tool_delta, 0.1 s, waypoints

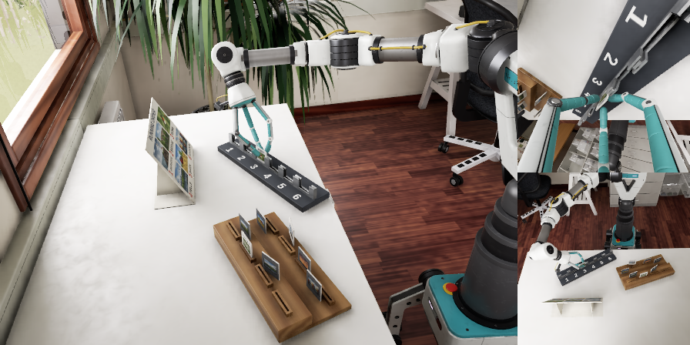R -25 683 1084, 32 82 -47, 78 5 62, 19, tips 0 -16 200, 14 8 200, -14 8 200. Camera 744, -3 57 82, 100 5 0

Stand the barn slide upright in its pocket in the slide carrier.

R477492478500500500506t500498500i502501500m498502500
